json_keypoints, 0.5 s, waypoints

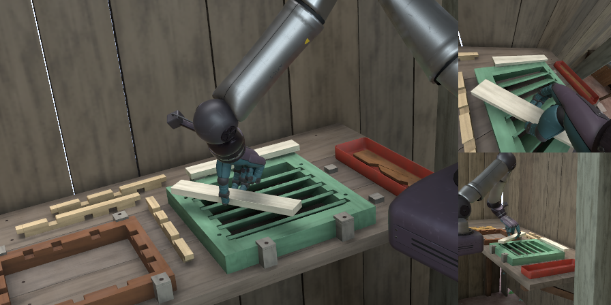R 514 206 94, 17 10 -98, 43 -90 -1, 34, tips 15 22 124, 23 71 126, 6 71 125, -10 42 56, -22 42 51. Base. Camera -462 804 680, 78 -48 -40, -56 -82 -10
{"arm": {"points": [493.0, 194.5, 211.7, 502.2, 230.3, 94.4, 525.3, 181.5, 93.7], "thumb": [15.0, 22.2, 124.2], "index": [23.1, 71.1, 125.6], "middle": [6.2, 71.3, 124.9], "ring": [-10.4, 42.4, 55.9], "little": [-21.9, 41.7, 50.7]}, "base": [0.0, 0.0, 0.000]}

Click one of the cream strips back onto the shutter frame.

{"arm": {"points": [540.4, 250.9, 204.4, 566.3, 268.5, 86.9, 561.4, 229.4, 86.6], "thumb": [18.0, 52.3, 114.2], "index": [21.5, 54.5, 121.4], "middle": [5.3, 56.8, 120.0], "ring": [-10.6, 42.6, 55.8], "little": [-21.2, 40.9, 51.4]}, "base": [-0.2, 0.2, 0.000]}
